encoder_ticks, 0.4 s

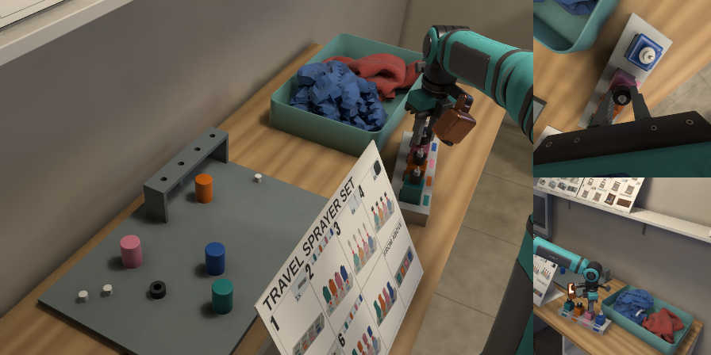R joints 48 2 105 0 72 156, 469 -454 107, 0 0 -100, -41 -91 0, 28. Base. Camera 78 595 824, 48 -61 -63, -75 -65 5
2594,2075,3240,2047,2872,3824,28,0,0,2048

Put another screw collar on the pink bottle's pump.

2595,2077,3239,2049,2874,3705,43,0,0,2048
